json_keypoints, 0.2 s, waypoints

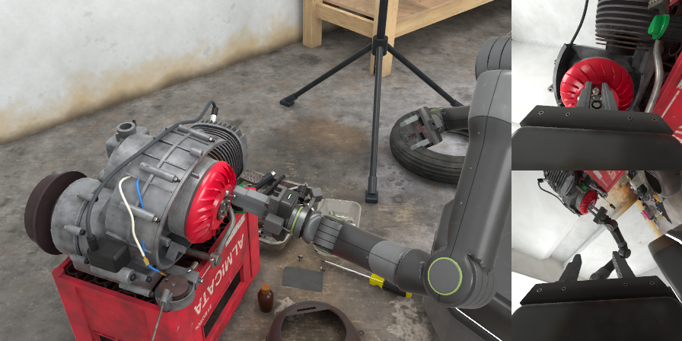R 456 -36 315, -21 95 23, -67 3 -74, 58. L 436 549 407, 85 48 20, 19 6 -98, 19. Camera -332 1044 1117, 67 -47 -58, -60 -80 -4
{"right": {"points": [482.1, -150.3, 287.6, 482.8, -37.4, 344.1, 430.0, -35.3, 286.3]}, "left": {"points": [333.3, 491.6, 383.6, 439.6, 550.4, 388.4, 432.2, 548.1, 426.2]}}

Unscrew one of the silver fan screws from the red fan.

{"right": {"points": [482.0, -149.8, 286.2, 482.9, -37.4, 343.7, 430.1, -34.8, 285.9]}, "left": {"points": [333.9, 491.6, 381.0, 435.7, 555.8, 391.9, 437.2, 543.3, 416.4]}}
